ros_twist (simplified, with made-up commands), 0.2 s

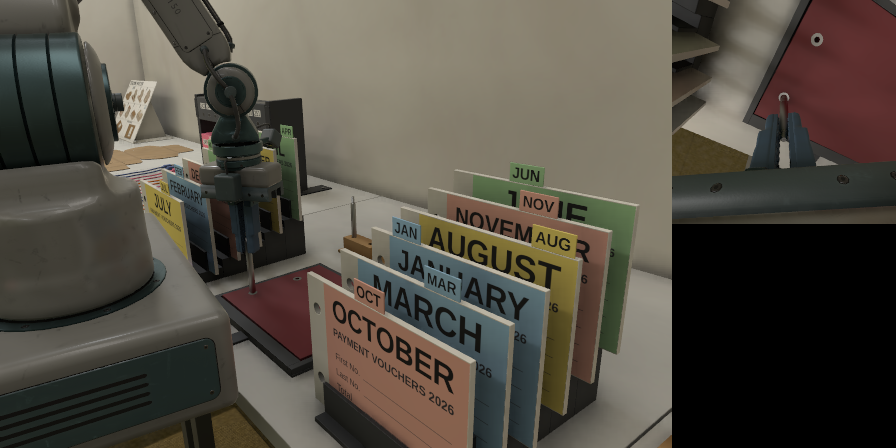R 295 217 95, 0 0 -100, 65 -76 0, 8. Base. Camera 73 -509 364, 43 85 -31, 88 -47 -5

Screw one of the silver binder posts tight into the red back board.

twist: {linear: {x: 0.000, y: 0.000, z: 0.003}, angular: {x: -0.01, y: 0.00, z: -0.01}}
gripper: {position: 0.018}
cmd_vel: {linear: {x: 0.000, y: 0.000}, angular: {z: 0.00}}
